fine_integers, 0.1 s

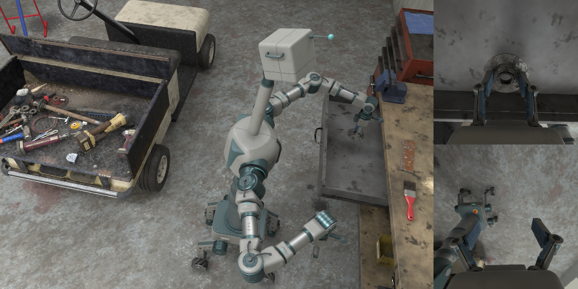R 340 -374 247, 0 0 -100, 0 -100 0, 96. L 585 420 162, -1 0 -100, -3 -100 0, 49. Base. Camera 70 -1078 1644, -13 64 -76, 98 20 0
34024,-37365,24691,31412,4,-26,9600,58489,42005,16172,-31412,428,207,4899,0,0,0

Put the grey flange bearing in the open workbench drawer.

34000,-37382,24702,31407,3,-32,9600,62355,41243,12795,-31373,565,-42,3916,0,2,-1
